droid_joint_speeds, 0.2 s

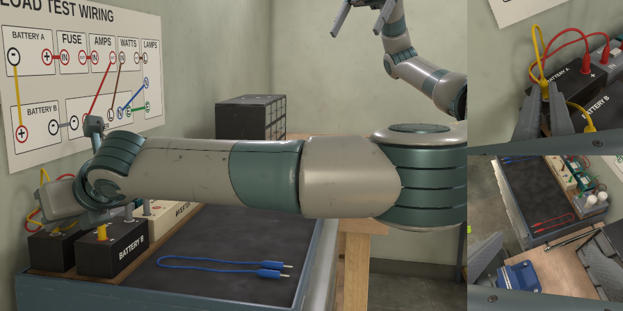R joints 117 66 -46 108 -49 105 -171, 390 -314 428, 33 55 -76, 86 -51 0, 128. L joints 89 62 -90 67 -52 37 -46, 835 483 92, 74 -45 -50, -52 -85 -1, 11. Torso joints 677. Base. Camera 363 1096 344, 26 -94 -20, -96 -27 -1

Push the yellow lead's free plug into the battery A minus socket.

[0.00, -0.01, 0.00, -0.01, -0.01, 0.00, 0.00, 0.00, 0.07, -0.01, -0.17, -0.02, 0.16, -0.06, -0.10, 1.00, -0.002, 0.000, 0.000, 0.00]
